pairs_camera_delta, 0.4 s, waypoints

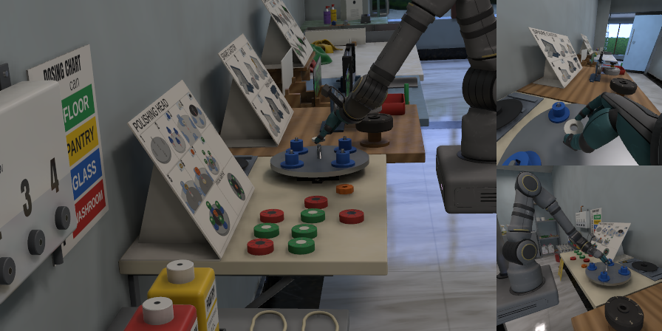R 173 -68 1998, -60 71 38, 25 -28 93, 16, tips 13 20 105, 13 58 105, 5 38 53. Base. Camera 581, -6 -96 -27

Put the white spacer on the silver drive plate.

position x=+0 y=+4 z=+2 rotation rx=+0.0 ry=+0.0 rz=+0.0 grip=-16 thumb thumb_x=+0 thumb_y=+10 thumb_z=-3 index index_x=+1 index_y=-10 index_z=-3 middle middle_x=+0 middle_y=+0 middle_z=+1 | base forward=+0 left=+0 turn_left=+0.0
